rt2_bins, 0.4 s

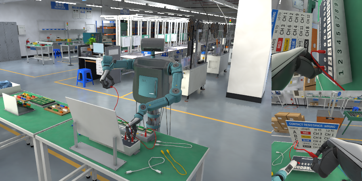R 629 -4 408, -10 58 -81, 91 -27 -31, 0, tips 18 35 106, 19 56 108, 6 45 62. L 664 209 94, 38 44 -81, -80 59 -6, 0, tips 14 -39 123, 16 -58 125, 7 -45 63. Base. Camera 1754 977 832, -79 -54 -28, -56 83 1

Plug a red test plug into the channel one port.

0 128 128 128 128 128 128 255 128 128 128 128 128 128 128 128 128 124 130 117 128 128 128 255 128 128 128 128 128 128 128 128 128 128 128 128
